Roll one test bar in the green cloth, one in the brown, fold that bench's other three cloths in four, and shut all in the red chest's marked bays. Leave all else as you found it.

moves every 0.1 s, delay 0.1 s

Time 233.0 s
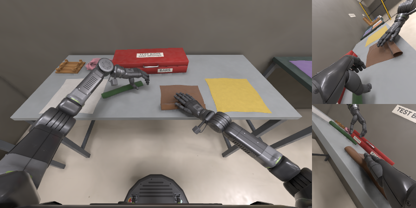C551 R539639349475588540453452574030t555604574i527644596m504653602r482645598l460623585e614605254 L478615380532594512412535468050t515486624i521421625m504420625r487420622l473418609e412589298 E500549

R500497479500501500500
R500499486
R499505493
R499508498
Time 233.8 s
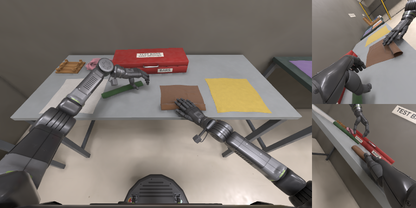C551 R539643342475588540454453575030t555604574i527644596m504653602r482645598l460623585e614608245 L478615380532594512412535468050t515486624i521421625m504420625r487420622l473418609e412589299 E500549

R499500506
R499501508i500499500
R499500510
R500499512
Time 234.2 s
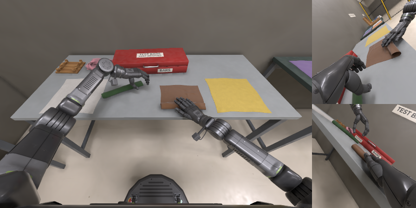C551 R539644345475588540454453575030t555604574i527644597m504653602r482645598l460623585e613608248 L478615380532594512412535468050t515486624i521421625m504420625r487420622l473418609e412589299 E500549

R500499514
R499500514
R499499514
R499500514
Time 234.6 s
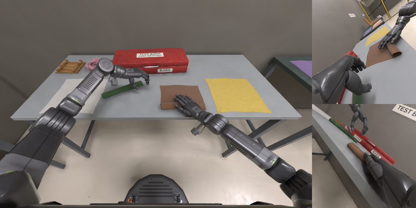C551 R539644352475588541454452575030t556604574i527643596m504653602r482645598l460623585e612607253 L478615380532594512412535468050t515486624i521421625m504420625r487420622l473418609e412589299 E500549

R500500513
R500500512t498501502
R500501510
R500502508t499499503
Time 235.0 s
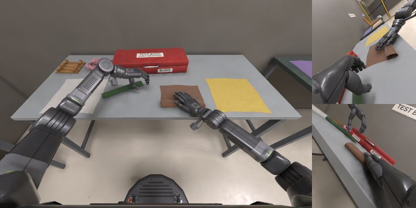C551 R539643358474588541454452575029t556605573i527643596m504653602r482645598l460623585e611607258 L478615380532594512412535468050t515486624i521421625m504420625r487420622l473418609e412589299 E500549

R500502505t500498503
R500502503
R500503501
Rt500498503
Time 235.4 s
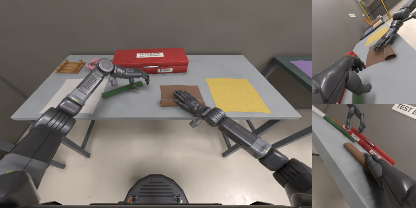C551 R539643360474587541454452575029t555605573i527643596m504653602r482645598l460623585e610606261 L478615380532594512412535468050t515486624i521421625m504420625r487420622l473418609e412589299 E500549

Rt500498504
Rt499498504
Rt500498504
hold
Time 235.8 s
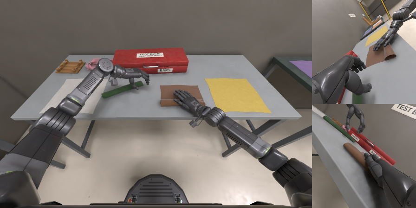C551 R539643360474587541454451575029t555605574i527643596m504653602r482645598l460623585e610606261 L478615380532594512412535468050t515486624i521421625m504420625r487420622l473418609e412589299 E500549

R501502498
R501497498t501497504
R501493499t502497504
R500490499t501498502
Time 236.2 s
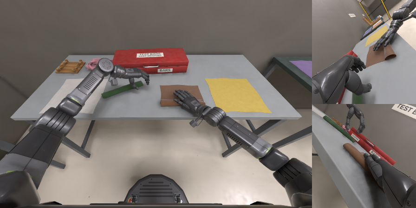C551 R539642360475588541454452575031t555603576i527643596m504653602r482645598l460623585e610606261 L479615380532594512412535468050t515486624i521421625m504420625r487420622l473418609e412589299 E500549

R499489497
R500492493t499502498
R500496487t500502498
R500497482
